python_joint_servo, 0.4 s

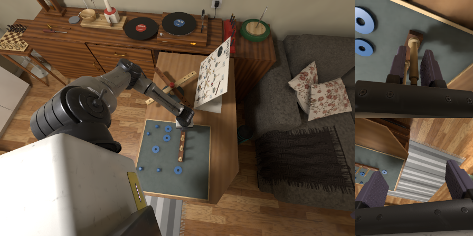R joints 89 46 -81 98 90 -98 52, 546 -251 513, 0 0 -100, 0 -100 0, 94. L joints 23 52 -71 103 42 -66 -57, 333 291 84, 0 0 -100, 93 -36 0, 26. Torso joints 543. Base. Head 66 68. Camera 183 52 907, 16 35 -92, 91 -41 0
right.servo_j([1.554, 0.811, -1.420, 1.711, 1.578, -1.710, 0.900])
right.gripper.move(0.094)
left.servo_j([0.405, 0.911, -1.233, 1.797, 0.737, -1.146, -0.987])
left.gripper.move(0.026)
torso.move(0.543)
base.move(0.000, 0.000, 0.000)
head.move(1.150, 1.181)

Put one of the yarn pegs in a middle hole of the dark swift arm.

left.servo_j([0.405, 0.910, -1.233, 1.798, 0.734, -1.149, -0.984])
left.gripper.move(0.000)
head.move(1.149, 1.181)
